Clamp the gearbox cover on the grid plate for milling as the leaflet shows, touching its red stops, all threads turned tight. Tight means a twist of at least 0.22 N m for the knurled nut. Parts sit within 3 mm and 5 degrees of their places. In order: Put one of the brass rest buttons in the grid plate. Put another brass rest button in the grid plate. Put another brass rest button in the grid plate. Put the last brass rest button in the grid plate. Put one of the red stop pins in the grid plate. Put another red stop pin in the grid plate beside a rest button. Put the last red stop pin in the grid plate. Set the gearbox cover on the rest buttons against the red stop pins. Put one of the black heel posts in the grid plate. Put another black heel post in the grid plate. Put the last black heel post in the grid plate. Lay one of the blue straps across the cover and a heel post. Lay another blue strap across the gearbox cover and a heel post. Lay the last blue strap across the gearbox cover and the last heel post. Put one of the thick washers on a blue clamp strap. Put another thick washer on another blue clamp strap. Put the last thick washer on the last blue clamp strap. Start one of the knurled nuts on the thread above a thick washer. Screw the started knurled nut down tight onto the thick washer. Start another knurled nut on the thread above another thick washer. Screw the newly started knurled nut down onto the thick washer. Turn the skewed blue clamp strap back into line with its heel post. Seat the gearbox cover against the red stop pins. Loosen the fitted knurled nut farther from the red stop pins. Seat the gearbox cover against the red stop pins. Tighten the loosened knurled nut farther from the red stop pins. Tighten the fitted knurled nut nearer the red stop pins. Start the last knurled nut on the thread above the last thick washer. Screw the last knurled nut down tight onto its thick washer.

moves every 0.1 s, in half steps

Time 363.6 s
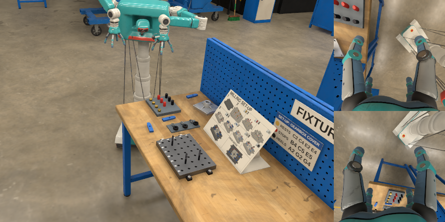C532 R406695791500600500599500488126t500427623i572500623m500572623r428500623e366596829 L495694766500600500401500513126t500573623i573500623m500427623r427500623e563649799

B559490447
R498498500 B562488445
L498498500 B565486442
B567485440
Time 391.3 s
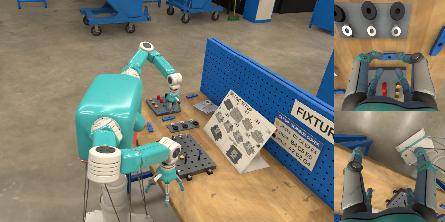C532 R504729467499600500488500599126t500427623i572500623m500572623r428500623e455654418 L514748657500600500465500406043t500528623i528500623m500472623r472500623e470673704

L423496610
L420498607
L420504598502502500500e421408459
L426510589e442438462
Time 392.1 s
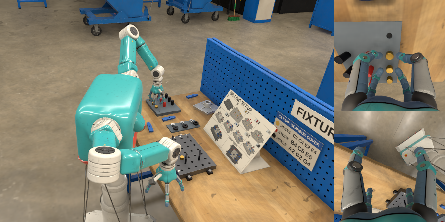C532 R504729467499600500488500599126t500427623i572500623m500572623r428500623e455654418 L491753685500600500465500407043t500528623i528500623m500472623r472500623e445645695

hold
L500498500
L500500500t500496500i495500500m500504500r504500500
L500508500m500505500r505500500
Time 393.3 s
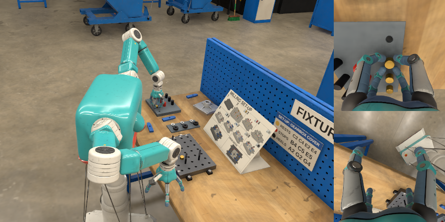C532 R504729467499600500488500599126t500427623i572500623m500572623r428500623e455654418 L491761685500600500465500406026t500521622i519500622m500481622r481500622e449651699

Lm500498501r498500501
Lt500497500i498500501m500501501r501500501
Lt500496500m500503501r503500501
Lt500495500m500504500
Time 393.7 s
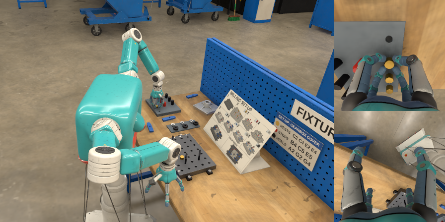C532 R504729467499600500488500599126t500427623i572500623m500572623r428500623e455654418 L491761685500600500465500406023t500518623i518500623m500481623r481500623e449651699

Lt500496500i495500500m500505500r505500500
Lt500496500i495500500m500505500r505500500
Lt500501500i499500500m500505500r505500500
Lt500497499i495500498m500504498r504500498
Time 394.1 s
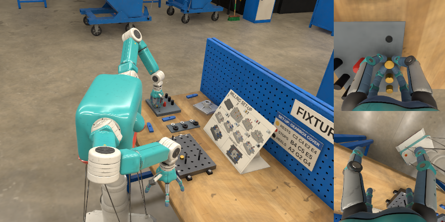C532 R504729467499600500488500599126t500427623i572500623m500572623r428500623e455654418 L491761685500600500465500406020t500517624i517500624m500484624r484500624e449650699

Lt500493496i489500494m500510494r510500494
Lt500489495i484500492m500514492r514500492
L500498500t500491496i487500493m500511494r511500494
Lt500492496m500510495
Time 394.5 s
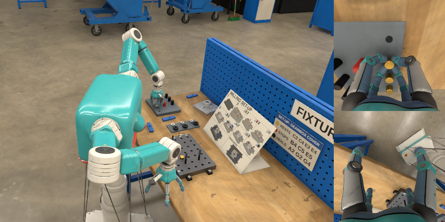C532 R504729467499600500488500599126t500427623i572500623m500572623r428500623e455654418 L491761685500600500465500406017t500516623i516500623m500485623r485500623e449651699

Li488500494
hold
hold
L500490500
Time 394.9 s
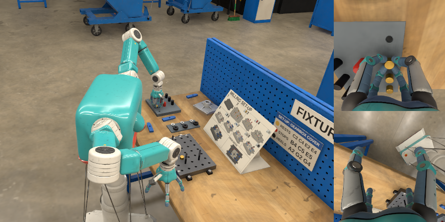C532 R504729467499600500488500599126t500427623i572500623m500572623r428500623e455654418 L491761685500600500465500406017t500516623i516500623m500485623r485500623e449651699

L500482500
L502468498
L506454490
L523448468t500492496i487501493m500511494
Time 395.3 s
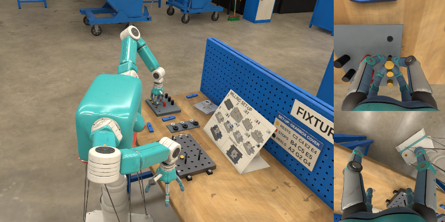C532 R504729467499600500488500599126t500427623i572500623m500572623r428500623e455654418 L493754683500600500465500406017t500516623i516500623m500485623r485500623e447647696

L542450443t500491496i485501493m500513494r513501494
L561462418t500489495i484501492m500514493r514501493
L572476401i483501491m500515492r515501492
L574488395t500489494i483501491r515501492
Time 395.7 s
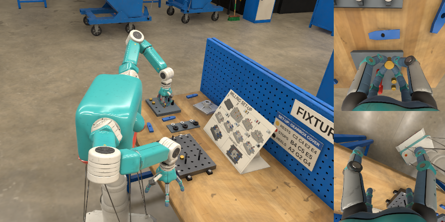C532 R504729467499600500488500599126t500427623i572500623m500572623r428500623e455654418 L506747665500600501464500407017t500515623i515500623m500485623r485500623e453655701

L572496393i483501491r515501492
L569498390t500491496i486501493m501513494r513501494e621624509
L567498388t500493496i488501494m501510495r510501495e633610480
L564498385i488501494m501510495r510501495e634596457
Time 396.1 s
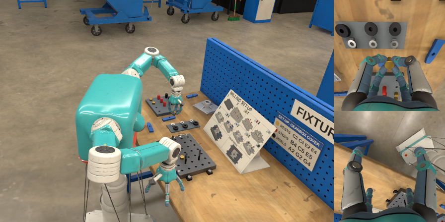C532 R504729467499600500488500599126t500427623i572500623m500572623r428500623e455654418 L521747642500600501464501407017t500516623i516500623m500485623r485500623e479680703

L558498384i488501494m501510495r510501495
L553498381i488501494m501510495r510501495
R498496500 L548498380
L542498378
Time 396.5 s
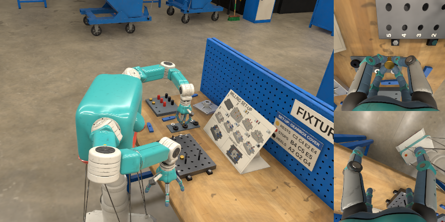C532 R504729467499600500488500599126t500427623i572500623m500572623r428500623e455654418 L533747616500600501465501407017t500516622i516500623m500485623r485500623e505695686

L537498377
L535496375
L533496375
L529498374t500491496i486501493m501512494r512501494
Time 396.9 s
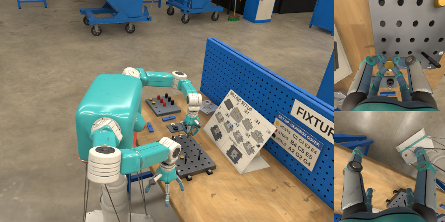C532 R504729467499600500488500599126t500427623i572500623m500572623r428500623e455654418 L541747589500600501464501407017t500516622i516500623m500485623r485500623e522700662

L525500375t500490495i485501492m501513493r514501493
L521506384t500489495i483501491m501515492r515501492
L518514399i483501491m501515492r515501492
L511524434i483501491m501515492r515501492
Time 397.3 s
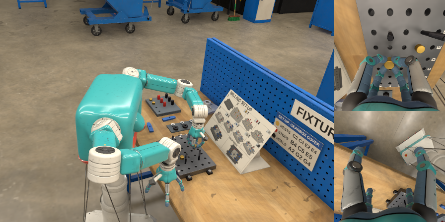C532 R504729467499600500488500599126t500427623i572500623m500572623r428500623e455654418 L546750566500600501464501407017t500515623i515500623m500485622r485500623e529701637

L505526466i483501491m501515492r515501492
L500516490i483502491m501515492r515502492
L500504498i483502491m501515492r515502492
Li483502491m501515492r515502492
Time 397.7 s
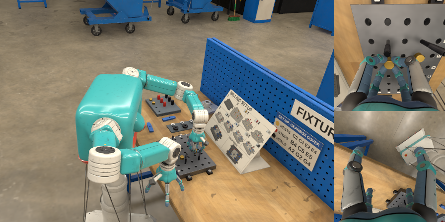C532 R504729467499600500488500599126t500427623i572500623m500572623r428500623e455654418 L547753563500600500464500407017t500515623i515500623m500485622r485500623e529703633

Li483502491m501515492r515502492
L498498500i483502491m501515492r515502492
L500502500i483502491m501515492r515502492
L502508502i483502491m501515492r515502492
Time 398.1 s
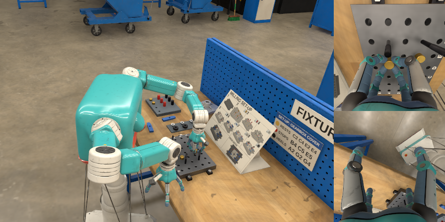C532 R504729467499600500488500599126t500427623i572500623m500572623r428500623e455654418 L547754563500600500464500407017t500515623i515500623m500485622r485500623e529703633

L502510502i483502491m501515492r515502492
L500510500i483502491m501515492r515502492
L500512500i483502491m501515492r515502492
L498514500i483502491m501515492r515502492
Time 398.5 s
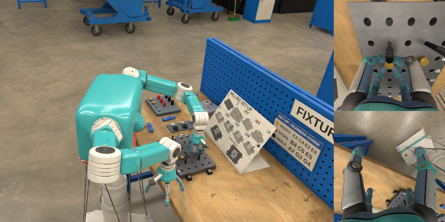C532 R504729467499600500488500599126t500427623i572500623m500572623r428500623e455654418 L547757564500600500464500407017t500515623i515500623m500485622r485500623e528705633

L498514500i483502491m501515492r515502492
L498512500i483502491m501515492r515502492
L498506500i483502491m501515492r515502492
Li483502491m501515492r515502492
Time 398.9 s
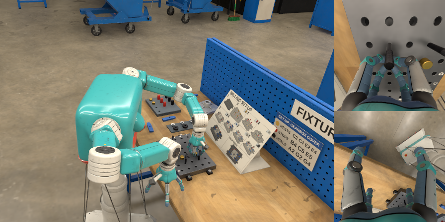C532 R504729467499600500488500599126t500427623i572500623m500572623r428500623e455654418 L547759564500600500464500407017t500515623i515500623m500485622r485500623e528706633

L500500500i483502491m501515492r515502492
Li483502491m501515492r515502492
L498500500t500492496i487502494m501511495r511502495
Lt500497498i496501498m500504498r504501498
L498498500t500501500i501500500m500499500r499500500
Lt500502500i502500500m500498500r498500500
Lt500503500i503500500m500497500r497500500
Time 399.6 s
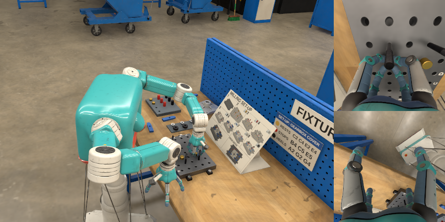C532 R504729467499600500488500599126t500427623i572500623m500572623r428500623e455654418 L547759564500600500464500407021t500517623i517500623m500483623r483500623e528706633

Lt500504500i504500500m500496500r496500500
Lt500511500i511500500m500489500r489500500
L500494500t500509500
L500488500
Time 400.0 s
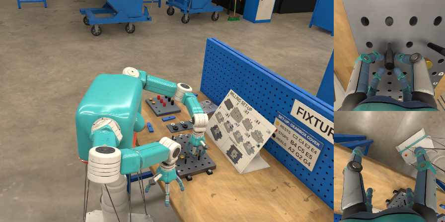C532 R504729467499600500488500599126t500427623i572500623m500572623r428500623e455654418 L547759564500600500464500407039t500527623i526500623m500474623r475500623e528706633

L498474502
L496460511i501500500
L490452537
L483456568
